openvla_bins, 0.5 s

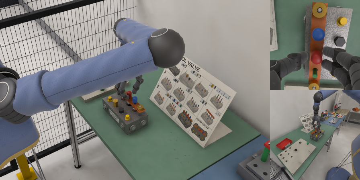R -25 11 1653, 0 77 63, -83 36 -43, 29, tips 0 -26 176, 15 25 178, -15 25 178. Base. Camera 1174, 0 -78 -63

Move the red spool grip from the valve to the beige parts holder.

128 128 128 128 128 128 17 128 134 128 128 122 128 128 121 128 128 128 128
